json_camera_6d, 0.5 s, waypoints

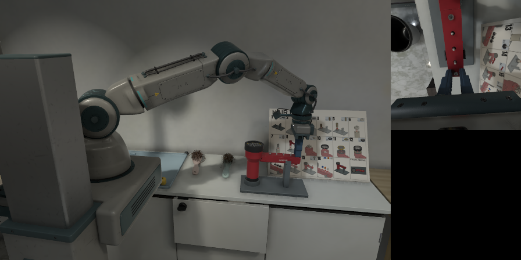R 386 86 1032, 2 95 32, 18 -31 93, 15. Base. Camera 557, -2 -95 -31
{"arm": {"position": [0.386, 0.086, 1.032], "rotation": [-0.983, -0.040, 0.180, 0.183, -0.313, 0.932], "gripper": 0.015}, "base": [0.000, 0.000, 0.000]}

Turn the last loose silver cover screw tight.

{"arm": {"position": [0.386, 0.086, 1.032], "rotation": [-0.982, -0.041, 0.182, 0.185, -0.313, 0.931], "gripper": 0.000}, "base": [0.000, 0.000, 0.000]}
